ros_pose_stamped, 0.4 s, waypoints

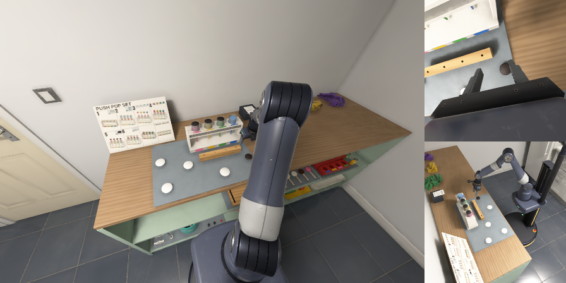R 538 -234 133, 27 1 -96, 1 -100 0, 60. Base. Head -17 46. Camera 19 130 744, 67 -20 -72, -28 -96 0
pose: {position: {x: 0.5384, y: -0.2338, z: 0.1326}, orientation: {x: -0.991, y: -0.007, z: -0.136, w: 0.002}}
gripper: {position: 0.0596}
base: {forward: 0.0000, left: 0.0000, turn_left: 0.000}
head: {pan: -0.289, tilt: 0.797}

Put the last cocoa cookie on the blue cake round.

pose: {position: {x: 0.5078, y: -0.2538, z: 0.0649}, orientation: {x: -0.991, y: -0.007, z: -0.133, w: 0.001}}
base: {forward: 0.0000, left: -0.0001, turn_left: 0.000}
